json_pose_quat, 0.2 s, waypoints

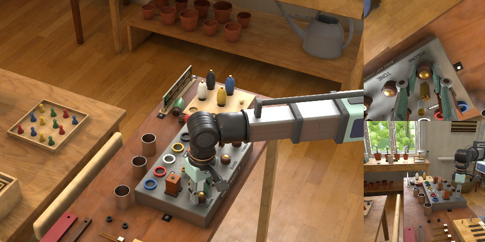R 569 380 71, 1 0 -100, 50 87 1, 29. Base. Camera 132 1300 1204, 36 -67 -65, -89 -46 -1
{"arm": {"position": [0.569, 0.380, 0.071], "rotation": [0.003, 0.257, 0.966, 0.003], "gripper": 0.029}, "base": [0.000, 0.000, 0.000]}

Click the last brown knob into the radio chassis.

{"arm": {"position": [0.569, 0.380, 0.067], "rotation": [0.001, 0.258, 0.966, -0.001], "gripper": 0.001}}
